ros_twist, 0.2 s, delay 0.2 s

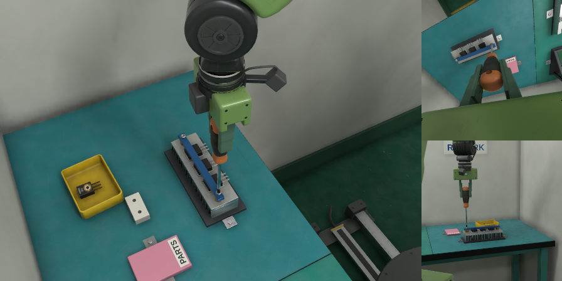R 694 69 215, 0 0 -100, -50 86 0, 31. Base. Camera 625 533 769, 12 -64 -76, -99 -17 -1

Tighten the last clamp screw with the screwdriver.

twist: {linear: {x: 0.000, y: 0.004, z: 0.000}, angular: {x: 0.00, y: 0.00, z: -1.47}}
gripper: {position: 0.001}
cmd_vel: {linear: {x: 0.000, y: 0.000}, angular: {z: 0.00}}
